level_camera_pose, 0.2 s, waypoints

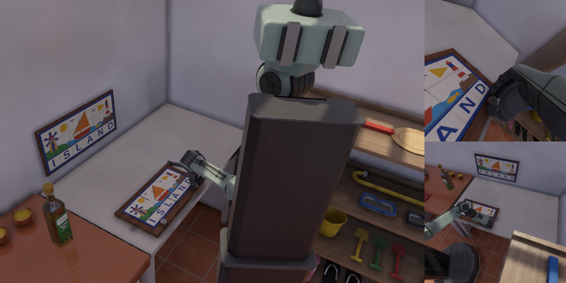R 11 1100 1172, 1 100 -1, 35 1 93, 28, tips 19 33 148, 31 79 150, 8 80 150, -14 48 79. Base. Camera 1145, 5 59 81, 100 -8 0
R503775543501600499535501593028t500500500i500500500m500500500r500500500 B500500500

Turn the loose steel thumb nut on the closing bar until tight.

R503775543500600500510500600028
